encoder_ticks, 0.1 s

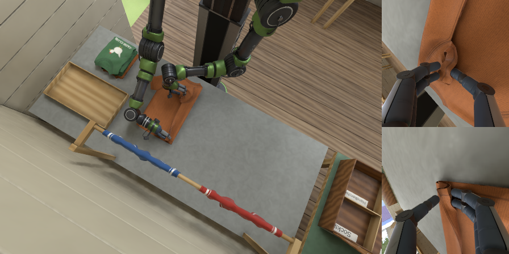R joints -8 27 40 84 -80 68, 578 52 32, -2 66 -75, 2 -75 -66, 22, tips 0 -20 145, 12 19 147, -12 19 146. L joints -51 0 96 2 -89 164, 299 -16 35, -22 50 -84, 34 -77 -55, 19, tips 0 19 145, 12 -18 146, -12 -18 146. Torso joints 716. Base. Camera 726 236 1157, -23 -8 -97, -50 86 5
1953,2357,2505,3008,1135,2825,22,0,-20,145,12,19,147,-12,19,146,1473,2045,3145,2069,1031,3919,19,0,19,145,12,-18,146,-12,-18,146,716,0,0,2048

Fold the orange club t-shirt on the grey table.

1945,2345,2551,2964,1148,2865,22,0,-20,145,12,19,147,-12,20,147,1481,2013,3187,2082,1069,3911,20,0,19,145,12,-19,147,-12,-18,147,716,0,0,2048
